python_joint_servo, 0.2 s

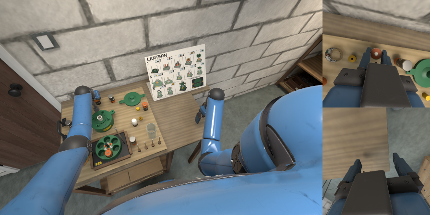R joints 34 6 102 0 -109 -34, 405 -432 52, 0 0 -100, 0 -100 0, 94. L joints -4 42 44 -2 -54 4, 783 169 76, 53 -1 -85, -2 -100 0, 32. Torso joints 721. Base. Camera 96 -26 815, 52 -20 -83, -36 -93 0
right.servo_j([0.588, 0.111, 1.785, 0.000, -1.896, -0.586])
right.gripper.move(0.094)
left.servo_j([-0.075, 0.738, 0.771, -0.035, -0.948, 0.071])
left.gripper.move(0.032)
torso.move(0.721)
base.move(0.000, 0.000, 0.000)

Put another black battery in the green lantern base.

left.servo_j([-0.075, 0.740, 0.767, -0.035, -0.946, 0.071])
left.gripper.move(0.028)
